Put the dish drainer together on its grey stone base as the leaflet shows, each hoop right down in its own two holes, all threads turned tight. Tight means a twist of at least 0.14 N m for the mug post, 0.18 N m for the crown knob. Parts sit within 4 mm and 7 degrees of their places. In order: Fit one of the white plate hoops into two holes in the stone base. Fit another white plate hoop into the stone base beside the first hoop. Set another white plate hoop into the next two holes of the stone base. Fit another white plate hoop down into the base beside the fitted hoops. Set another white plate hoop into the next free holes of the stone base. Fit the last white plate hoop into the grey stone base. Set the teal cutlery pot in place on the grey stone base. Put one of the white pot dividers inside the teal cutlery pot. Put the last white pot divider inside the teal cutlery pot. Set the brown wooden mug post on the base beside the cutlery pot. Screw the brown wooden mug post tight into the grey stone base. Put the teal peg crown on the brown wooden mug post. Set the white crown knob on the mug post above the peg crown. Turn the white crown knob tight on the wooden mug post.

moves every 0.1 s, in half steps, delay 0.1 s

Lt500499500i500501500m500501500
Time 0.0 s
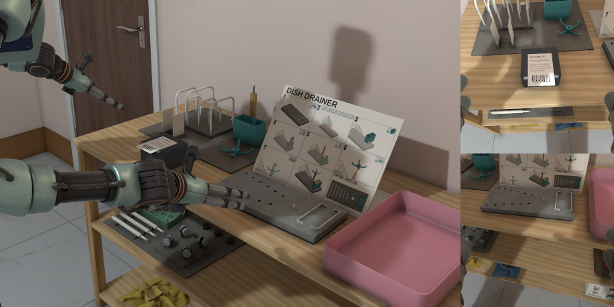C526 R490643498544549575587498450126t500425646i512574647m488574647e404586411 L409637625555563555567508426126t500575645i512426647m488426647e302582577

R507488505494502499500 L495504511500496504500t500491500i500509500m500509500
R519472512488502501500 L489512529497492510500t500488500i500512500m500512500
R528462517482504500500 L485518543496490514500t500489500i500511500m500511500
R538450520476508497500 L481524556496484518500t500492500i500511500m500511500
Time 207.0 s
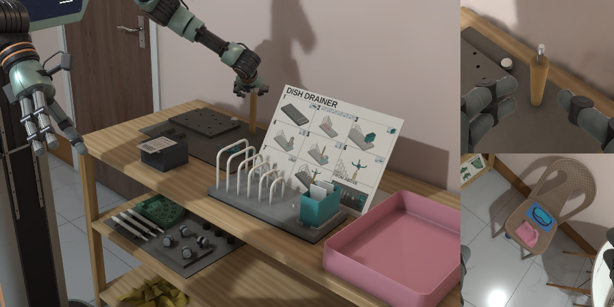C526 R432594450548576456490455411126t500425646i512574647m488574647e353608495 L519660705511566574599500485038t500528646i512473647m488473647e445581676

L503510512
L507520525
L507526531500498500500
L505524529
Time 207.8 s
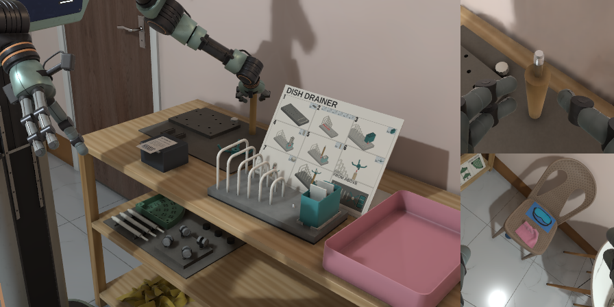C526 R432594450548576456490455411126t500425646i512574647m488574647e353608495 L521669714510566574599501486038t500528646i512473647m488473647e449586669

L500512516
hold
hold
Lt500496500i500504500m500505500
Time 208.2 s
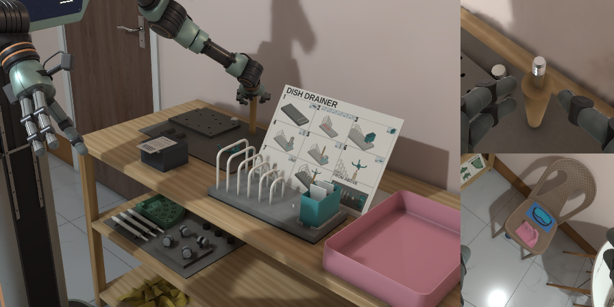C526 R432594450548576456490455411126t500425646i512574647m488574647e353608495 L522672718510566574599500486038t500528646i512473647m488473647e451588665

Lt500495500i500505500m500506500
Lt500495500i500505500m500506500
Lt500495500i500505500m500506500
Lt500495500i500505500m500506500
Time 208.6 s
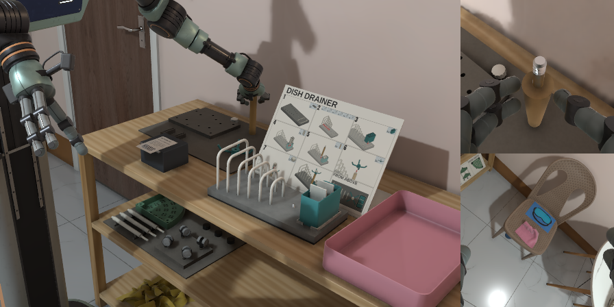C526 R432594450548576456490455411126t500425646i512574647m488574647e353608495 L521672718510566574599500486030t500524646i512477647m488477647e451588665

Lt500495500i500505500m500506500
Lt500495500i500505500m500506500
Lt500500499i500505500m500501499
Lt500498499i500501500m500503499
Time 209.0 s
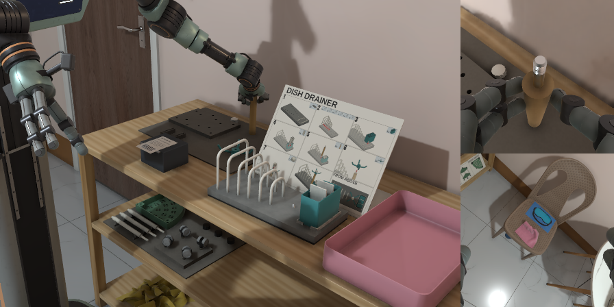C526 R432594450548576456490455411126t500425646i512574647m488574647e353608495 L521672718510566574599500486021t500520646i512482647m488482648e451588665

Lt500491497i500505498m500507497
Lt500485494i500508496m500512496
Lt500482493i500512495m500514495
hold
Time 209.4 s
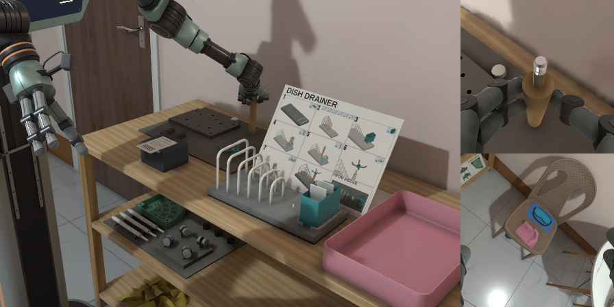C526 R432594450548576456490455411126t500425646i512574647m488574647e353608495 L521672718510566574599500486019t500519645i512483647m488483647e451588665

Lm500515495
hold
hold
L498470500
L496442498500496498500
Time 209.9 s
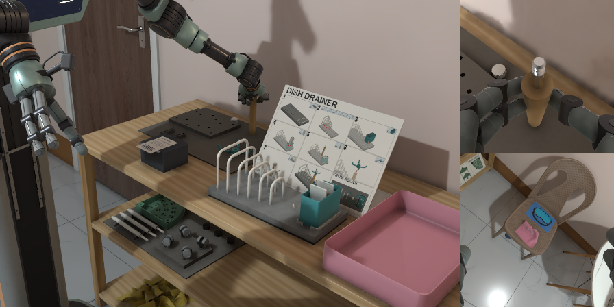C526 R432594450548576456490455411126t500425646i512574647m488574647e353608495 L521672718510566574599500486018t500518645i512483646m488483647e451588665

L487432488499486494500
L479436475497474492500
L474446465495466491500
L473452455495464489500
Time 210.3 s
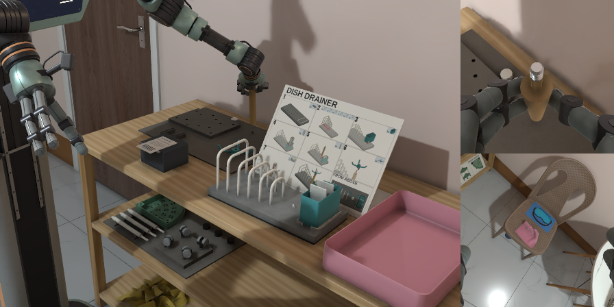C526 R432594450548575456490455411126t500425646i512574647m488574647e353608495 L519660715505567574600497496017t500518645i512483646m488484647e448580675

L472460446493462487500
L470466442491462487500
L471472436490462485500
L473476435490464485500
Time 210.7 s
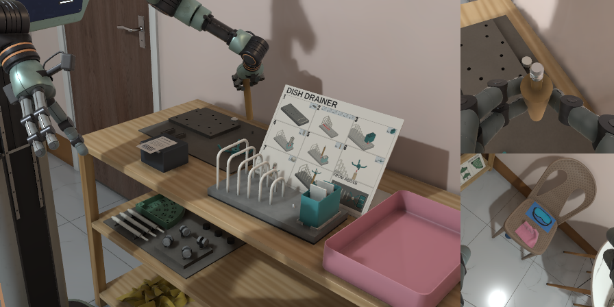C526 R432595450548576456490455411126t500425646i512574647m488574647e353608495 L514652704492571570597488523017t500518645i512483646m488484647e450573679

L475480433489464487500
L477484433489464487500
L480488431487466486500
L481490433487466486500
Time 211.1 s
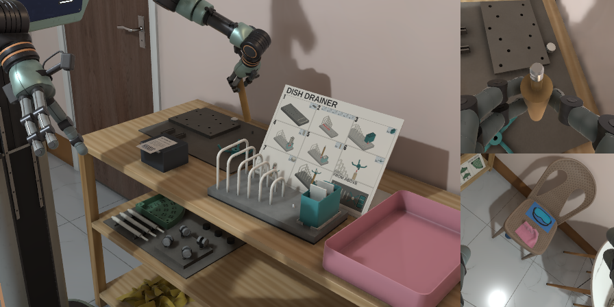C526 R432594450548576456490455411126t500425646i512574647m488574647e353608495 L509649690483577561586481548017t500518645i512483646m488484647e451571680

L484492432485464486500
L485492434485464488500
L489492436487466488500
L493492437487466488500
